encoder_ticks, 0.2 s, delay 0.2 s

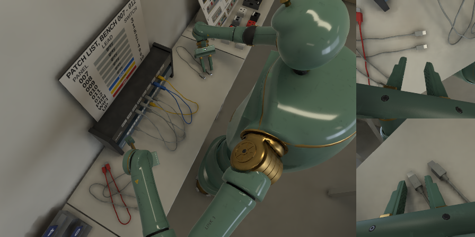R joints 39 33 -33 52 141 -144 -73, 380 -291 19, -56 57 -61, 72 70 0, 33. L joints 46 82 -53 125 103 -84 21, 377 342 175, 17 -16 -97, -71 -70 0, 33. Torso joints 374. Base. Camera 165 437 998, 21 -35 -91, -88 -47 -2
2487,2421,1672,2641,3650,406,1219,33,2570,2977,1446,3475,3215,1097,2286,33,374,0,0,2048

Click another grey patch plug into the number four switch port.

2482,2424,1675,2655,3644,412,1219,1,2570,2977,1446,3475,3215,1097,2286,33,374,0,0,2048
